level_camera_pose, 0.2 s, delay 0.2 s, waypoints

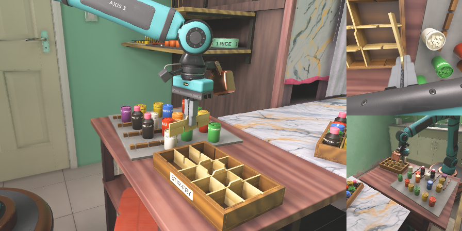R 54 227 665, 0 100 1, -67 -1 74, 3. Camera 347, 1 31 95, 100 -2 0
R513557416500600501433499574003

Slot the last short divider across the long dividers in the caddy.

R515561403500600500446500584000
